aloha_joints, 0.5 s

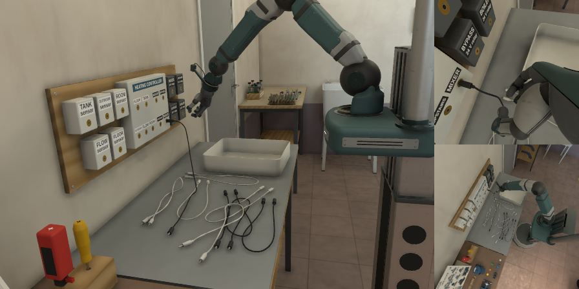R joints 17 35 99 17 95, 679 -156 287, 60 44 -67, -1 -83 -56, 12, tips 17 28 106, 17 66 108, 7 44 74. Torso joints 757. Base. Camera 173 1136 566, 28 -92 -28, -96 -28 -5
[0.298, 0.604, 1.722, 0.301, 1.664, 0.13, 0.017, 0.028, 0.106, 0.017, 0.066, 0.108, 0.007, 0.044, 0.074, 0.757, 0.000, 0.000, 0.000]

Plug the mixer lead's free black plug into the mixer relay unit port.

[0.110, 0.639, 1.819, 0.256, 1.324, 0.13, 0.017, 0.027, 0.106, 0.017, 0.067, 0.107, 0.007, 0.044, 0.074, 0.757, 0.000, 0.000, 0.000]
